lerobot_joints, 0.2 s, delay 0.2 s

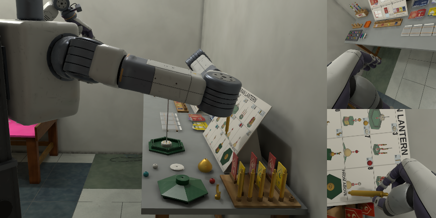R joints 69 56 -67 105 35 -89 37, 600 -364 222, -2 -47 -88, 100 -5 0, 1, tips 15 35 124, 16 57 125, 7 45 63, -10 42 56, -22 41 51. L joints 64 64 -23 112 70 -104 31, 503 368 404, 0 0 -100, -100 0 0, 96, tips 15 12 123, 21 -106 124, 4 -106 125, -13 -107 122, -28 -104 102. Torso joints 696. Base. Camera -420 -868 528, 75 60 -27, 63 -77 4
{"right_j1.pos": 68.8, "right_j2.pos": 55.6, "right_j3.pos": -67.0, "right_j4.pos": 104.9, "right_j5.pos": 35.3, "right_j6.pos": -89.5, "right_j7.pos": 36.7, "right_grip.pos": 1, "right_thumb_x.pos": 15.1, "right_thumb_y.pos": 34.8, "right_thumb_z.pos": 124.3, "right_index_x.pos": 16.2, "right_index_y.pos": 56.8, "right_index_z.pos": 125.4, "right_middle_x.pos": 6.6, "right_middle_y.pos": 45.2, "right_middle_z.pos": 62.7, "right_ring_x.pos": -9.9, "right_ring_y.pos": 42.0, "right_ring_z.pos": 56.3, "right_little_x.pos": -21.7, "right_little_y.pos": 41.4, "right_little_z.pos": 51.1, "left_j1.pos": 63.9, "left_j2.pos": 63.8, "left_j3.pos": -23.2, "left_j4.pos": 112.0, "left_j5.pos": 70.2, "left_j6.pos": -104.0, "left_j7.pos": 30.8, "left_grip.pos": 100, "left_thumb_x.pos": 15.0, "left_thumb_y.pos": 12.0, "left_thumb_z.pos": 123.1, "left_index_x.pos": 21.1, "left_index_y.pos": -105.6, "left_index_z.pos": 124.2, "left_middle_x.pos": 4.0, "left_middle_y.pos": -106.2, "left_middle_z.pos": 125.3, "left_ring_x.pos": -12.6, "left_ring_y.pos": -106.9, "left_ring_z.pos": 121.5, "left_little_x.pos": -28.1, "left_little_y.pos": -104.4, "left_little_z.pos": 102.2, "t1.pos": 695.9, "forward.pos": 0.0, "left.pos": 0.0, "turn_left.pos": 0.0}

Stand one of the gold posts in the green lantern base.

{"right_j1.pos": 71.7, "right_j2.pos": 37.9, "right_j3.pos": -71.3, "right_j4.pos": 96.9, "right_j5.pos": 30.4, "right_j6.pos": -100.2, "right_j7.pos": 46.6, "right_grip.pos": 0, "right_thumb_x.pos": 17.0, "right_thumb_y.pos": 46.7, "right_thumb_z.pos": 120.1, "right_index_x.pos": 17.8, "right_index_y.pos": 46.3, "right_index_z.pos": 121.5, "right_middle_x.pos": 6.6, "right_middle_y.pos": 45.2, "right_middle_z.pos": 62.7, "right_ring_x.pos": -9.9, "right_ring_y.pos": 43.0, "right_ring_z.pos": 55.3, "right_little_x.pos": -21.3, "right_little_y.pos": 41.4, "right_little_z.pos": 51.0, "left_j1.pos": 64.1, "left_j2.pos": 63.8, "left_j3.pos": -23.2, "left_j4.pos": 111.9, "left_j5.pos": 70.4, "left_j6.pos": -104.1, "left_j7.pos": 30.8, "left_grip.pos": 100, "left_thumb_x.pos": 15.0, "left_thumb_y.pos": 12.0, "left_thumb_z.pos": 123.1, "left_index_x.pos": 21.1, "left_index_y.pos": -105.6, "left_index_z.pos": 124.2, "left_middle_x.pos": 4.0, "left_middle_y.pos": -106.2, "left_middle_z.pos": 125.3, "left_ring_x.pos": -12.6, "left_ring_y.pos": -106.9, "left_ring_z.pos": 121.5, "left_little_x.pos": -28.1, "left_little_y.pos": -104.4, "left_little_z.pos": 102.2, "t1.pos": 694.4, "forward.pos": 0.0, "left.pos": 0.0, "turn_left.pos": 0.0}
